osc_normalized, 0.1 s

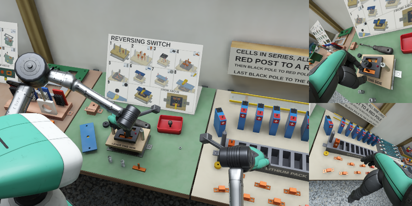R 535 -309 1068, 0 0 -100, 100 0 0, 96, tips 15 -12 123, 21 106 124, 4 106 125, -13 107 122, -28 104 102. L 473 148 970, 1 7 -100, -39 -92 -6, 8, tips 15 -31 125, 15 -64 126, 6 -43 74, -10 -40 66, -22 -39 59. Base. Camera -41 -550 1926, 50 52 -69, 68 -73 -5

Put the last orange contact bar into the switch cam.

[0.000, 0.000, 0.000, 0.000, 0.000, 0.000, -1.00, 0.000, 0.000, 0.000, 0.000, 0.000, 0.000, 0.000, 0.000, 0.000, 0.000, 0.000, 0.000, 0.000, 0.000, 0.000, -0.011, -0.026, -0.011, -0.006, 0.013, -0.212, 0.83, 0.000, 0.000, 0.000, 0.000, 0.000, 0.000, 0.000, 0.000, 0.000, 0.000, 0.000, 0.000, 0.000, 0.000, 0.000, 0.000, 0.000, 0.000]
